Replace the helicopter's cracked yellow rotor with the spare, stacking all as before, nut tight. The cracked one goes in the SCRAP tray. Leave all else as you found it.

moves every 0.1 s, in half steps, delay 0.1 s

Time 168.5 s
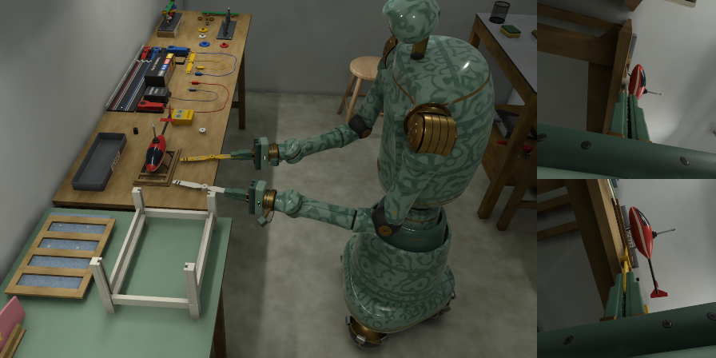C540 R475746576402500483500400500002e591738622 L472746531403500523500400500002e595741495

R499500498e456474559
R499500498500498500500e453470551
R499500498e452466545
R499498498e450464539
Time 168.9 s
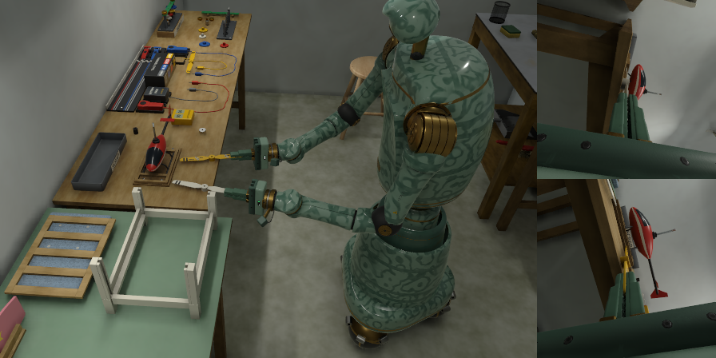C540 R475746576402500482500400500002e581731633 L472746531403500523500400500002e595741495

R500498496e449460533
Re448456527
Re450454520
R501498497e452454514
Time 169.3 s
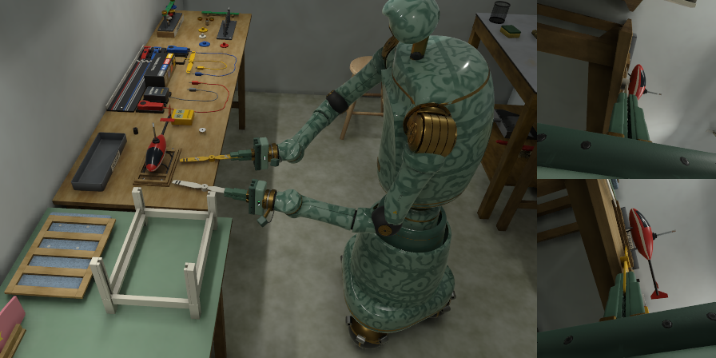C540 R475746576402500483500400500002e570722640 L472746531403500523500400500002e595741495

R500498496e451452508
Re451450502
R499498498500500500536e458454499 L502500499498500501536
Re475472498
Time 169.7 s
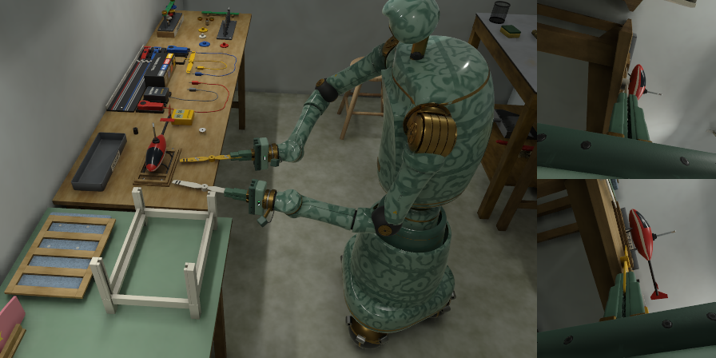C540 R475746576402500483500400500002e560712641 L472746531403500523500400500007e595741496

R504496498
R509498500 L506498499
R514498503 L514498498
R526498504 L526500495
